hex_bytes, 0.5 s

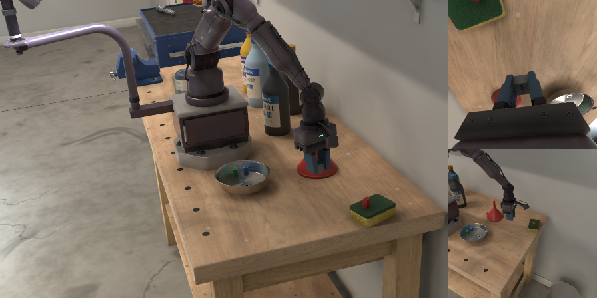R 170 691 1307, 4 100 -8, -90 0 -44, 24. Camera 793, -4 43 90, 100 9 0

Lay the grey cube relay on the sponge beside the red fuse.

CC74C48BA8168026ADFFB
